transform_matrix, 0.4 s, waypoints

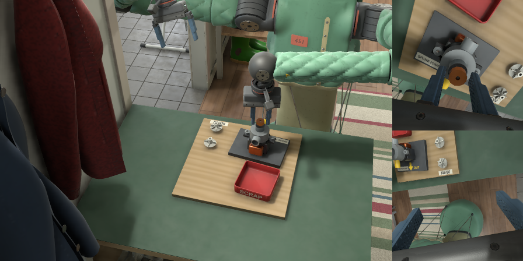R 464 -437 1112, 26 32 -91, 7 -95 -31, 110. L 649 -123 972, 0 0 -100, 16 -99 0, 35. Base. Camera 1817 29 2052, -69 -22 -69, -26 97 -5
right matrix: 0.962 0.066 0.264 0.464 -0.023 -0.948 0.319 -0.437 0.271 -0.313 -0.910 1.112; gripper: 0.110
left matrix: 0.987 0.162 0.001 0.649 0.162 -0.987 -0.002 -0.123 0.001 0.002 -1.000 0.972; gripper: 0.035
base: 0.000 0.000 0.000

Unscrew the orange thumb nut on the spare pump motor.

right matrix: 0.962 0.066 0.264 0.464 -0.022 -0.948 0.318 -0.436 0.271 -0.312 -0.911 1.112
left matrix: 0.753 -0.658 -0.002 0.649 -0.658 -0.753 0.000 -0.123 -0.001 0.001 -1.000 0.971
